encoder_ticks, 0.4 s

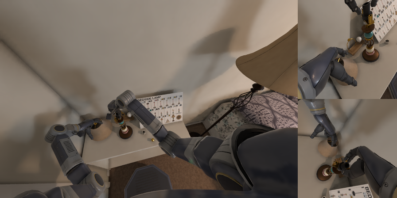R joints -25 33 -12 81 12 -77 -7, 492 111 333, 0 -1 -100, 69 72 0, 29, tips 15 25 124, 24 69 125, 7 69 126, -10 41 65, -22 40 59. L joints 15 14 17 83 33 -85 -53, 462 280 223, -9 -19 -98, -91 43 0, 96, tips 14 10 124, 24 -103 125, 6 -104 125, -10 -40 66, -22 -39 60. Torso joints 785. Base. Camera 108 -16 901, 62 -15 -77, -23 -97 0
1758,2423,1908,2975,2180,1172,1965,29,15,25,124,24,69,125,7,69,126,-10,41,65,-22,40,59,2223,2207,2246,2996,2422,1082,1440,96,14,10,124,24,-103,125,6,-104,125,-10,-40,66,-22,-39,60,785,0,0,2048

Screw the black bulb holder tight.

1836,2547,1892,2779,2507,1068,1433,29,15,25,124,24,69,125,7,70,126,-10,41,66,-21,40,59,2223,2206,2246,2996,2422,1082,1440,96,15,9,125,24,-103,125,6,-104,126,-10,-40,65,-21,-39,59,785,0,0,2048
